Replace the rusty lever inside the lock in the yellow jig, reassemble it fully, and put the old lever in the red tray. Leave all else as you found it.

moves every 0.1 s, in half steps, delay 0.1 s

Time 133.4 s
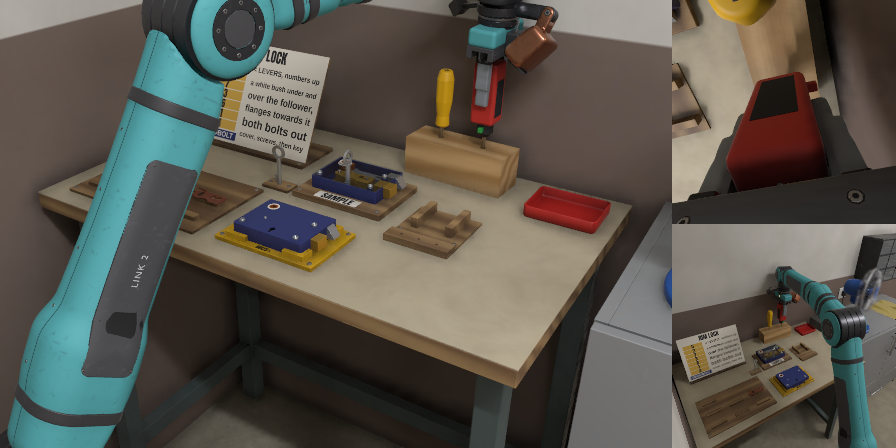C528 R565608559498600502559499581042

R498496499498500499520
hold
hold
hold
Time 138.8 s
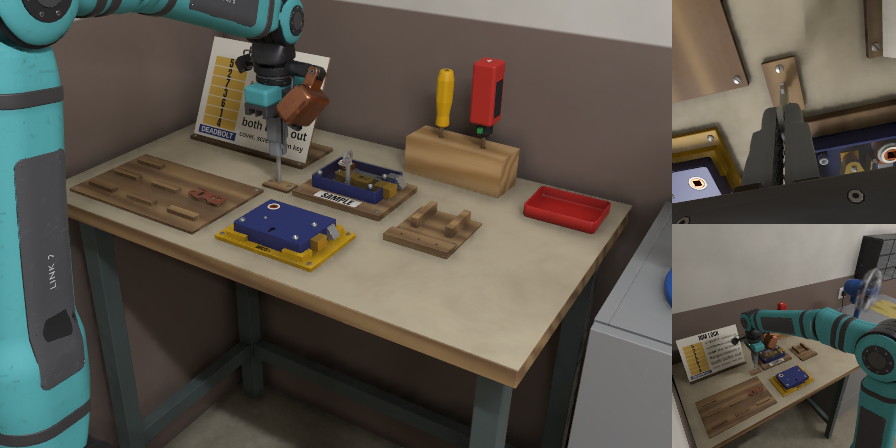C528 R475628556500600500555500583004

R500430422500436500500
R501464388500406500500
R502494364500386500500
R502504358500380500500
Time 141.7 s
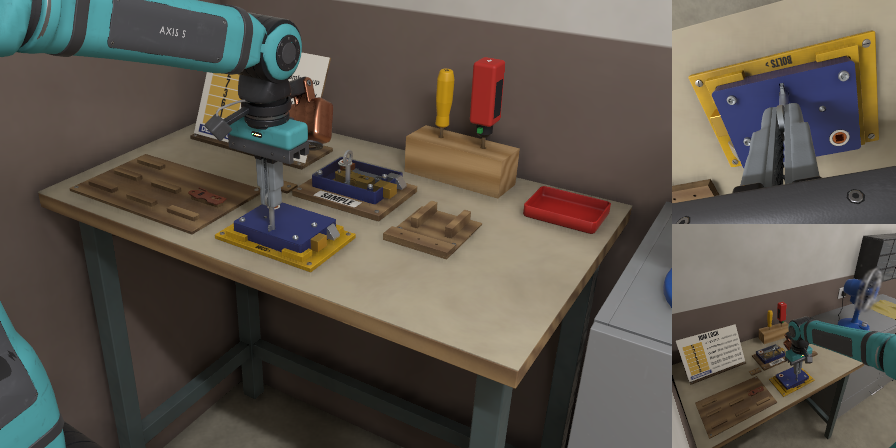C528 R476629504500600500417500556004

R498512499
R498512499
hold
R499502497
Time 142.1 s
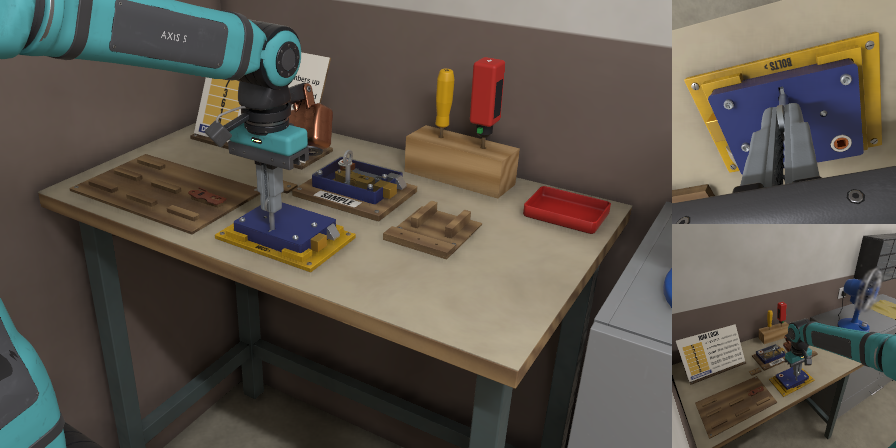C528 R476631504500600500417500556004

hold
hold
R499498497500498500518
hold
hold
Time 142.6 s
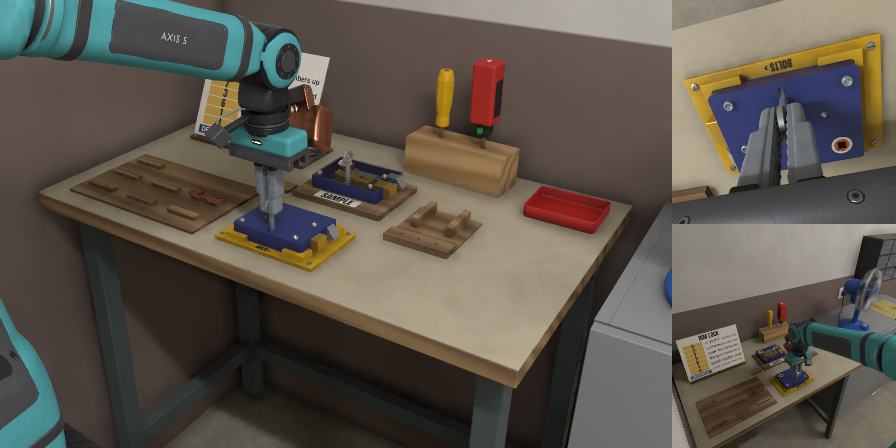C528 R476631503500600500417500555022

hold
R497490501500504500500
R492460508500512500500
R483438519500528500511
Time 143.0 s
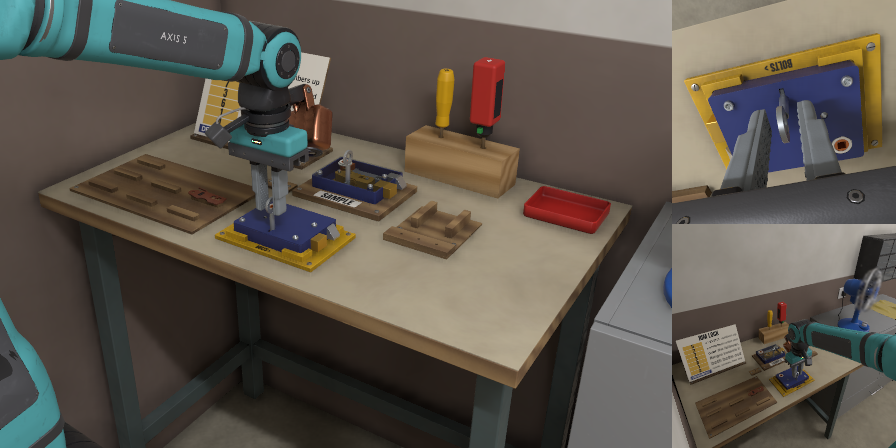C528 R475630504500600500418500557022

R466450540502556501500
R451486560502582501500
R441516575502602501500
R437526580500608500500
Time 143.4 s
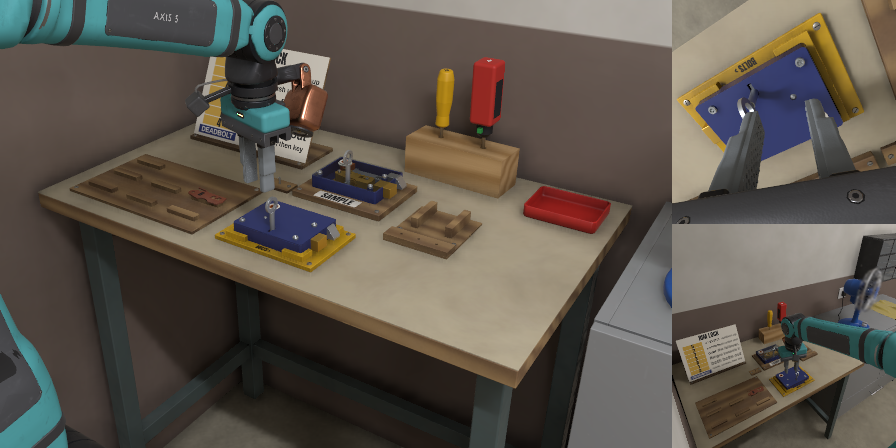C528 R468625513500600500449500586033

R435526579501612503500
R433526578501612503500
R436528577502612501500
R436540575502606501500
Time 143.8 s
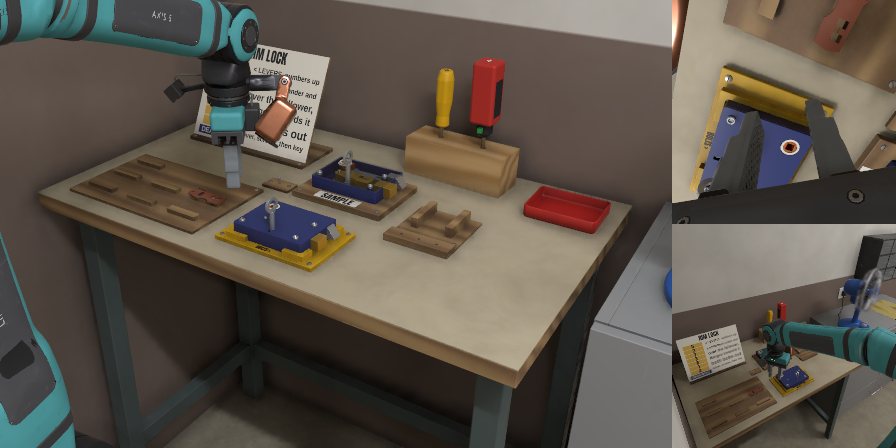C528 R457630527500600500514500599033

R444550568502594501500
R462548545502564501500
R483536521
R497518503
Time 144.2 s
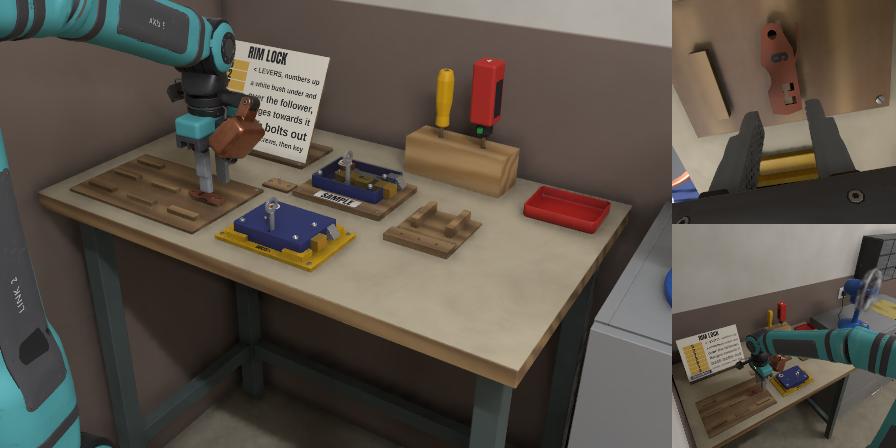C528 R450638536501600500555500583033

hold
hold
hold
R499512497
R499524497
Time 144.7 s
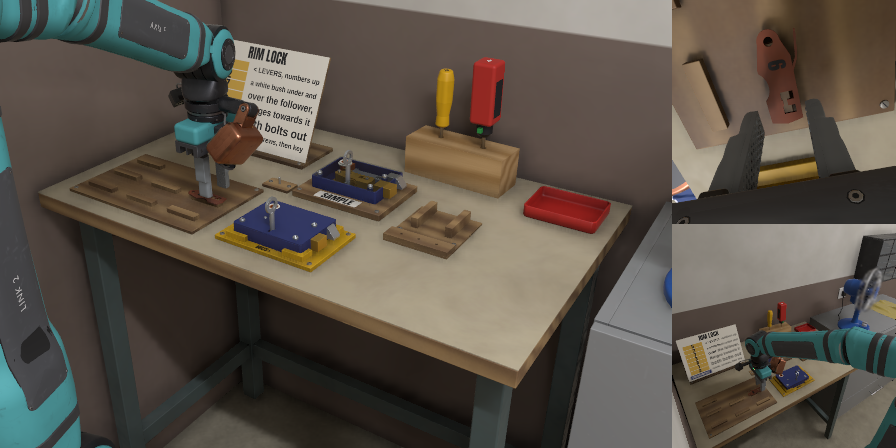C528 R450639536500600500555500583033

R499526497499502502500
R500516500
R500506500
hold
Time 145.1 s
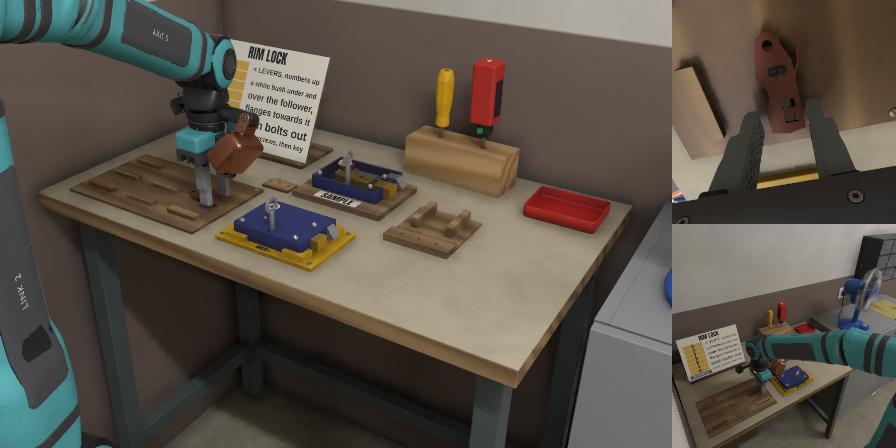C528 R450643536500600500556500583033

hold
R499498497500500500496
hold
R499498497500500500496
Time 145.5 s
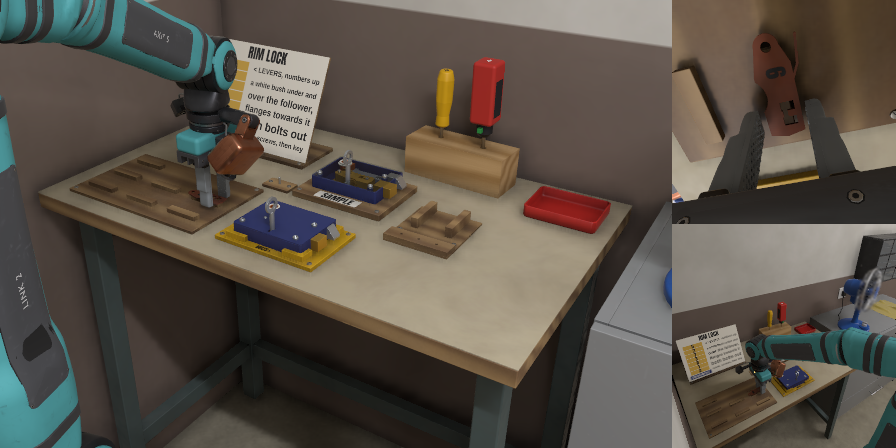C528 R450643536499600500556501583029

hold
R501498498501500498496
hold
hold
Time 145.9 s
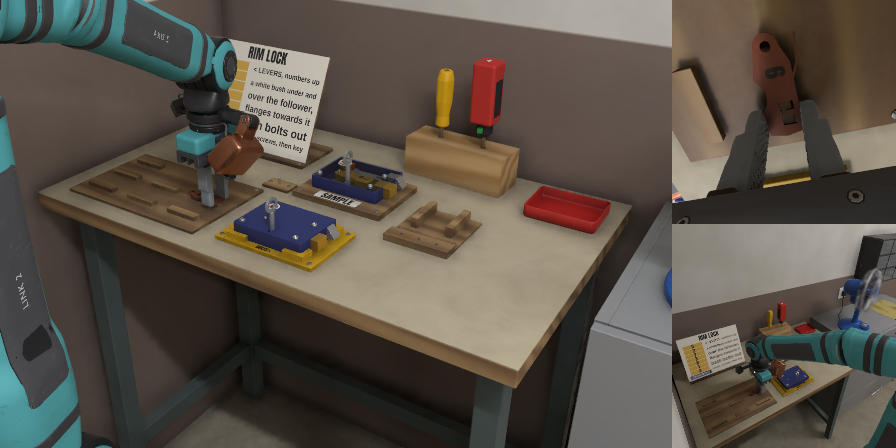C528 R450644536500600500556500583025

hold
R498474499
R503448499
R519410495
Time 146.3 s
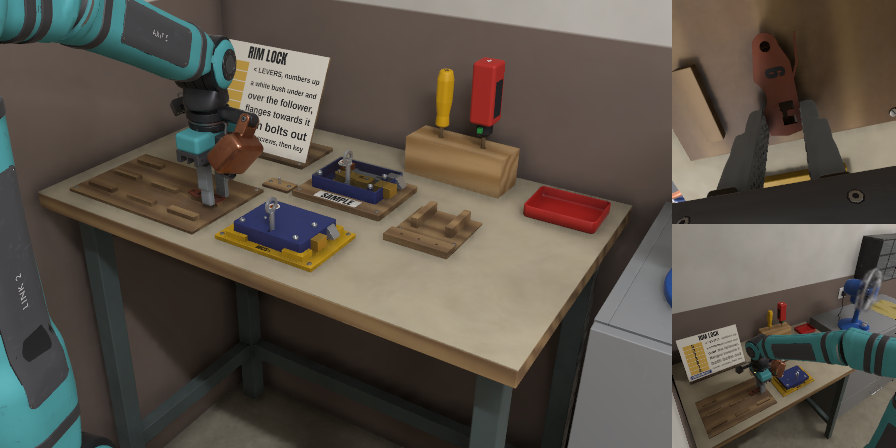C528 R450640536500600500556500583025

R546392489
R586404481
R621434474
R647464470
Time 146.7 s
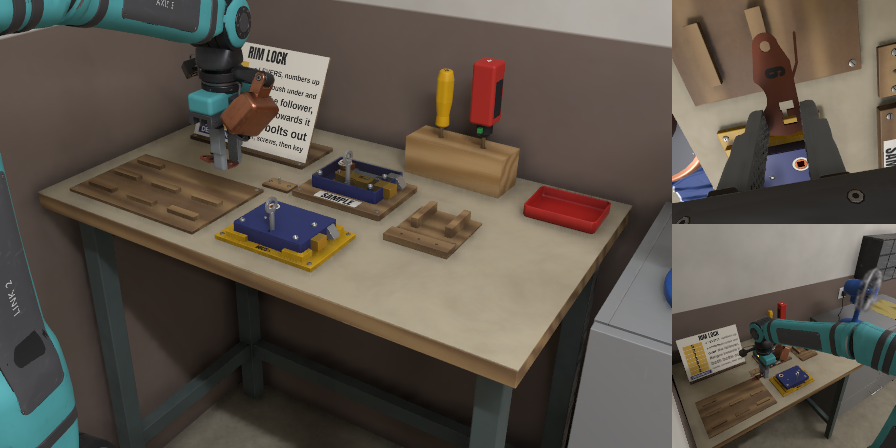C528 R462624534500600500556500583025

R656474469500500500500
R656476467
R656476467
R656476467
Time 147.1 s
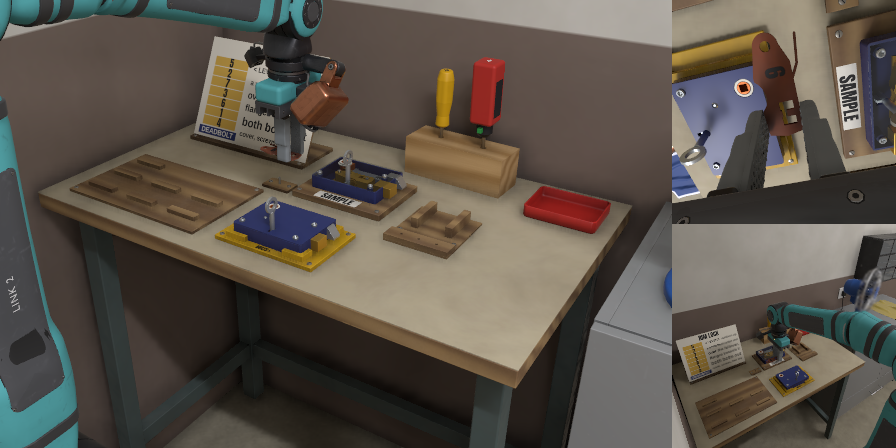C528 R489620529499600501556500583025

R656476467
R657482472
R657488476
R659496481
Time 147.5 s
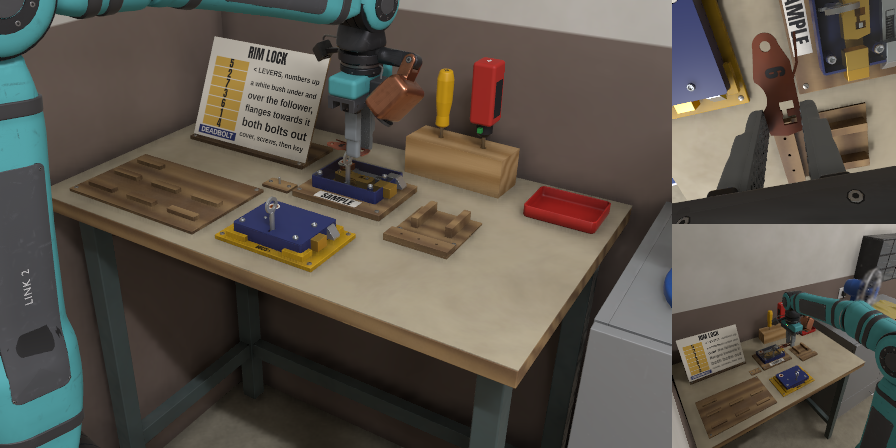C528 R516616524499600501556500583025

R659504488
R660514495
R657524502
R658528505499500497500
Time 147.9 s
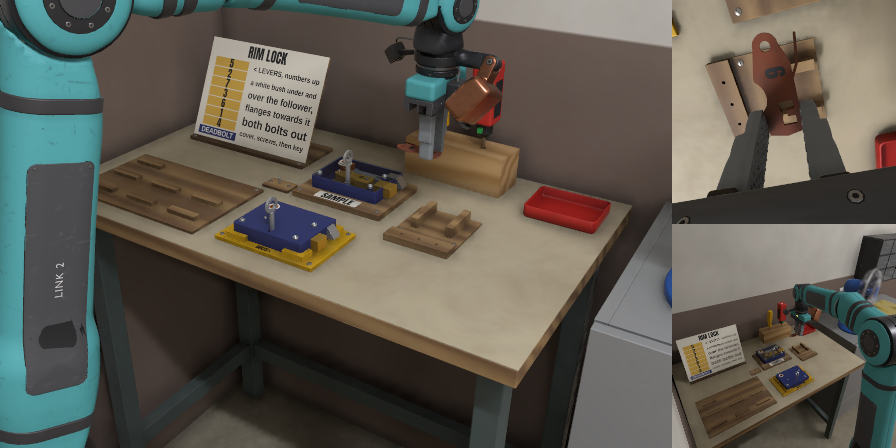C528 R544618523499600501556500583025

R656530506
R656528506
R656528506
R657528507
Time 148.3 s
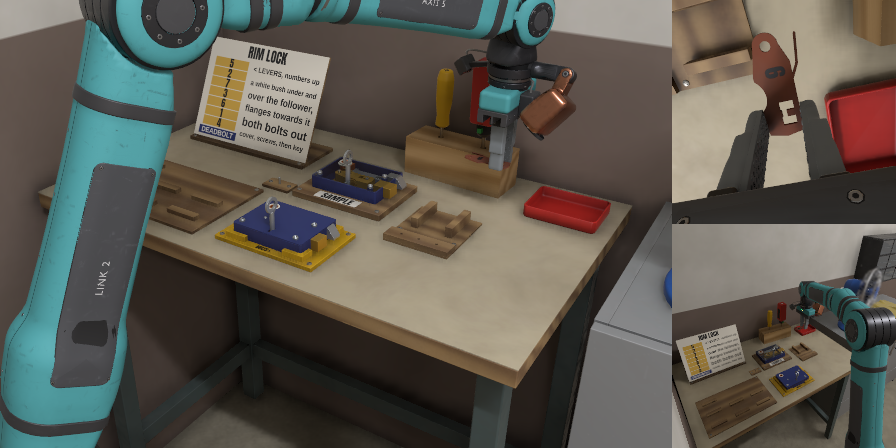C528 R571623524499600500556500583025

R654532505
R632546505
R604558504
R561554504
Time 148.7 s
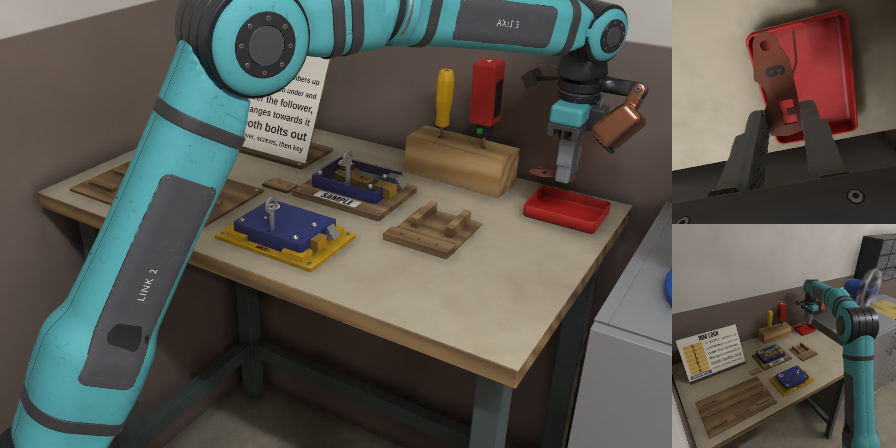C528 R597632525499600500556500583025

R528538501
R504516500
hold
hold
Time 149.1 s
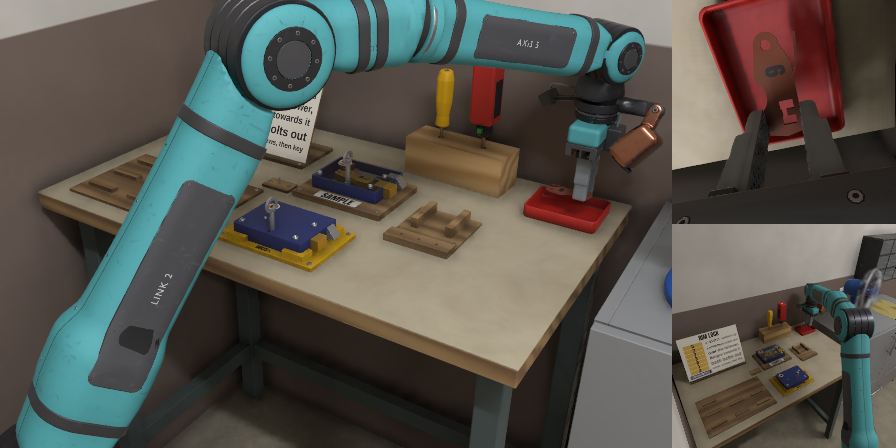C528 R599636525500600500556500583025

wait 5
R496496500
hold
hold
hold
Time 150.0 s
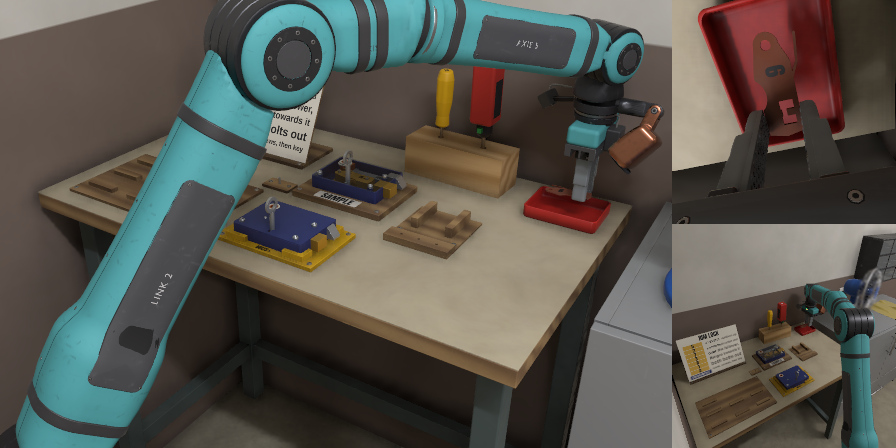C528 R599636525500600500556500583025

hold
R500514500
R501532503500498500500
R501546503
R499544502
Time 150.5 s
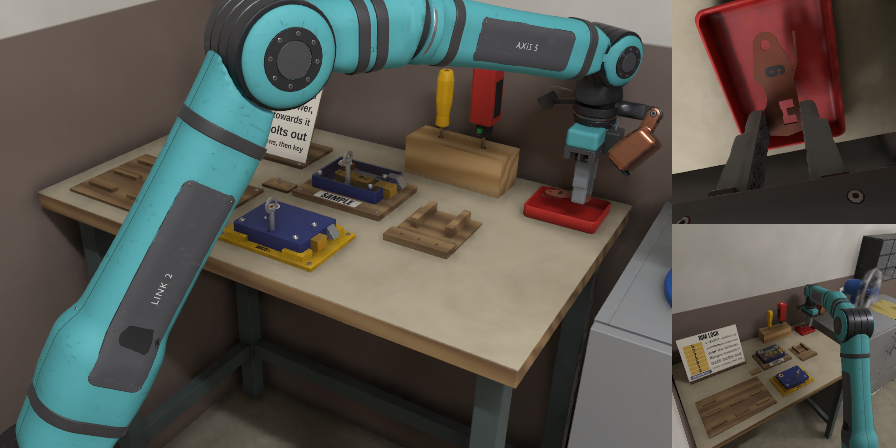C528 R600640526500600500555500583025

R498528499
R496514498
R496504498
hold
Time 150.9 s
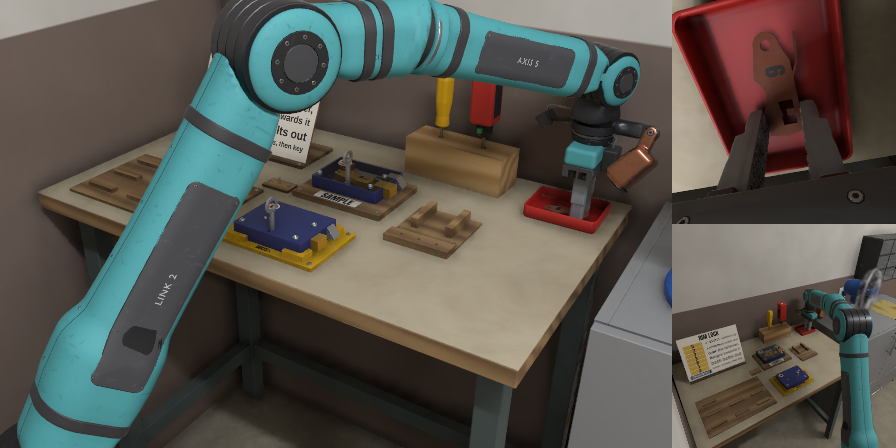C528 R600645526500600500555500583025

hold
hold
R498496499500500500510
R498496499500500500506
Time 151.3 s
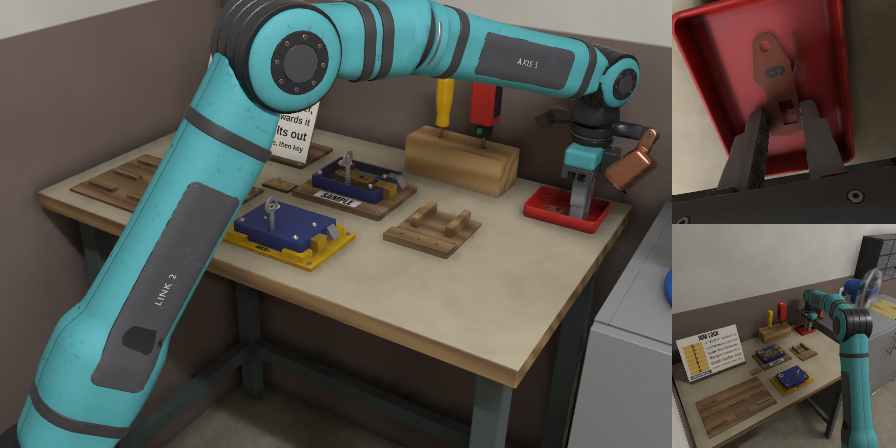C528 R600646526500600500555500584025

hold
hold
R498480499
R498450499
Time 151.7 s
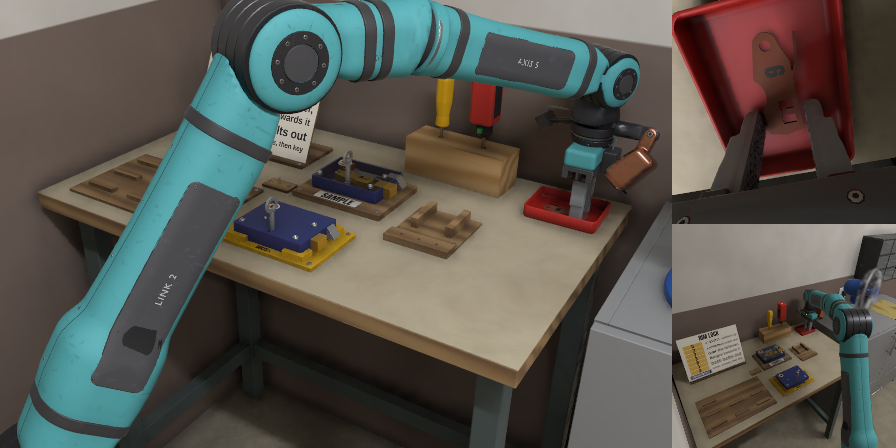C528 R600645526499600500555500584031

R498410499500500500539
R498378499
R496370498
R498382499
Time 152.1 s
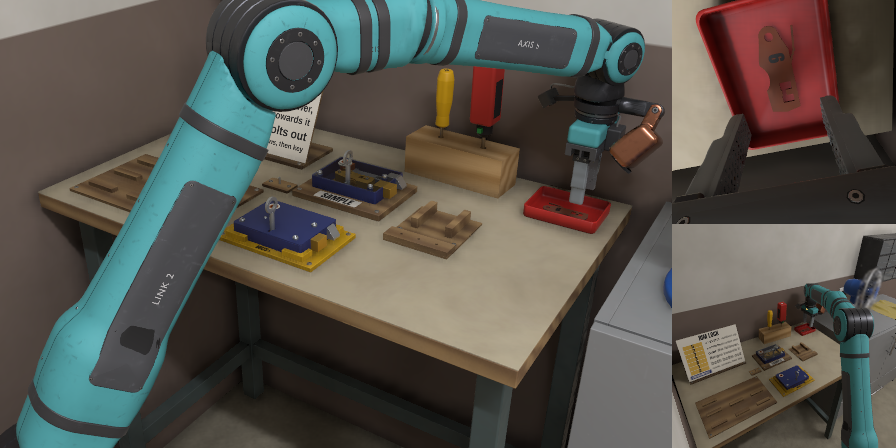C528 R600630526499600500555500584071

R498416499
R498454499
hold
hold
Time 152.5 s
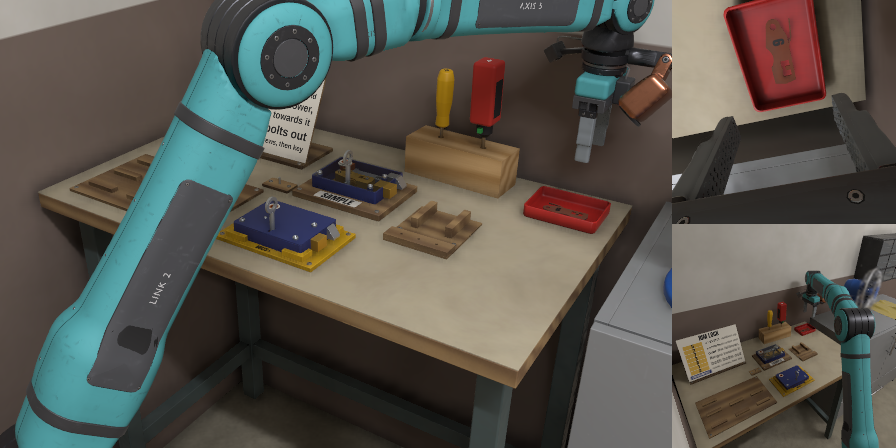C528 R600617526499600500555500584070

hold
hold
hold
hold
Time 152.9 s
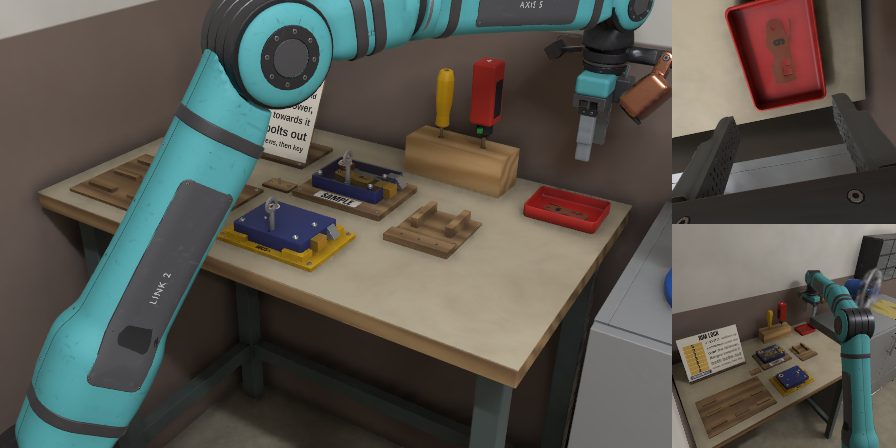C528 R600617526499600500555500584070

hold
hold
hold
hold
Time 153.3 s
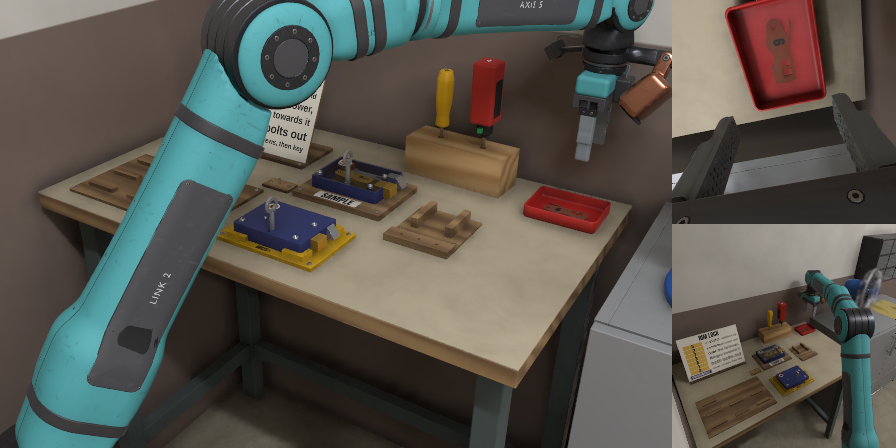C528 R600617526499600500555500584070

done
